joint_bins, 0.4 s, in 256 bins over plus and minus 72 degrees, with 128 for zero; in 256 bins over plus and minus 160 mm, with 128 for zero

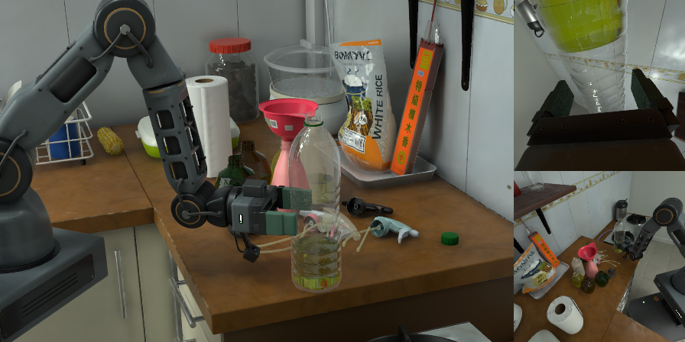R joints 52 40 130 28 -81 -4, 289 -439 135, 18 -98 0, 98 18 2, 94. Torso joints 538. Camera -881 -996 674, 83 45 -34, 46 -89 -4

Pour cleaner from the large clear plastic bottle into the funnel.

132 131 119 125 135 125 255 128
